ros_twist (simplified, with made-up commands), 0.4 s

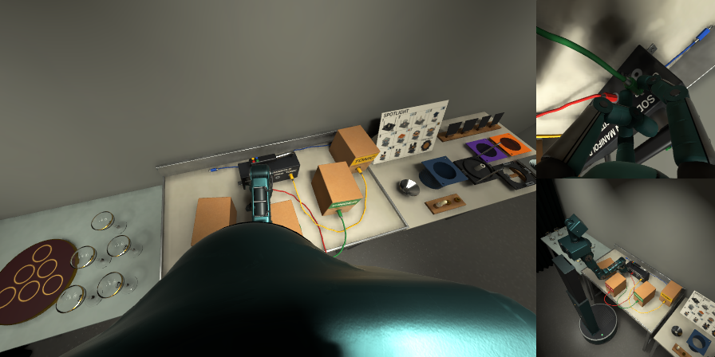R 502 -43 948, 56 12 -82, 79 23 57, 22, tips 0 30 106, 23 13 157, -2 1 149. Base. Camera 96 -14 1708, 50 -10 -86, -20 -98 0

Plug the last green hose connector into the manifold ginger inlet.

twist: {linear: {x: 0.008, y: 0.011, z: -0.062}, angular: {x: -0.19, y: 0.25, z: 0.26}}
gripper: {position: 0.007}
thumb: {thumb_x: 0.000, thumb_y: 0.000, thumb_z: 0.000}
index: {index_x: 0.000, index_y: 0.000, index_z: 0.000}
middle: {middle_x: 0.000, middle_y: 0.000, middle_z: 0.000}
cmd_vel: {linear: {x: 0.000, y: 0.000}, angular: {z: 0.000}}
